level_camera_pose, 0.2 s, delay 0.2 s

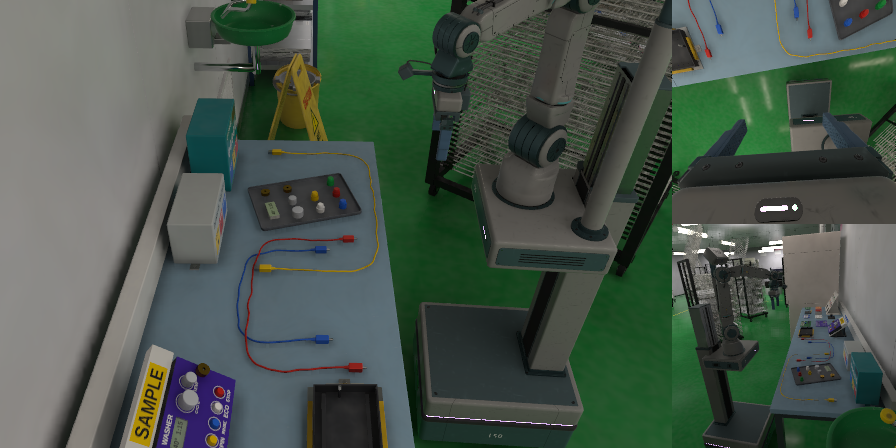R 237 654 1095, 0 100 0, 5 0 100, 110. Base. Camera 1052, 2 63 78, 100 -3 0
R559664524500600500505500600110 B500500500

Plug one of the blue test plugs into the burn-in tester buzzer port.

R558664524500600500505500600110 B586500501
